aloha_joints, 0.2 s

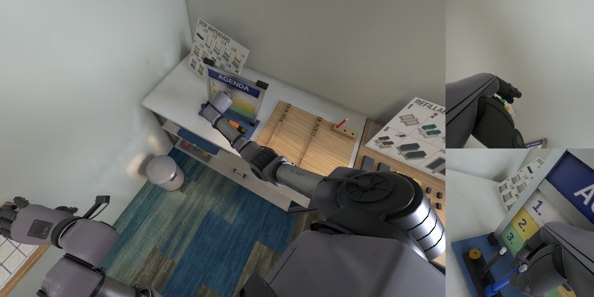R joints 28 9 63 -21 -62 49, 622 -428 133, 5 -4 -100, 70 -71 6, 5, tips 15 37 124, 21 57 125, 5 56 125, -12 43 56, -28 40 51. L joints 9 4 132 149 66 -149, 560 273 397, 65 28 -71, -56 -45 -69, 96, tips 15 12 123, 26 -105 124, 5 -106 125, -16 -106 122, -40 -102 103. Torso joints 579. Base. Camera 202 -41 869, 29 -28 -92, -70 -71 0
[0.153, 0.077, 2.300, 2.597, 1.156, -2.602, 1.00, 0.015, 0.012, 0.123, 0.026, -0.105, 0.124, 0.005, -0.106, 0.125, -0.016, -0.106, 0.122, -0.040, -0.102, 0.103, 0.485, 0.156, 1.100, -0.369, -1.075, 0.849, 0.05, 0.015, 0.037, 0.124, 0.021, 0.057, 0.125, 0.005, 0.056, 0.125, -0.012, 0.043, 0.056, -0.028, 0.040, 0.051, 0.579, 0.000, 0.000, 0.000]

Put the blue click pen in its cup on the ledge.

[0.152, 0.076, 2.301, 2.597, 1.156, -2.602, 1.00, 0.015, 0.012, 0.123, 0.026, -0.105, 0.124, 0.005, -0.106, 0.125, -0.016, -0.106, 0.122, -0.040, -0.102, 0.103, 0.484, 0.155, 1.085, -0.373, -1.059, 0.857, 0.00, 0.017, 0.052, 0.119, 0.020, 0.048, 0.122, 0.005, 0.050, 0.122, -0.012, 0.043, 0.056, -0.027, 0.040, 0.051, 0.579, 0.000, 0.000, 0.000]
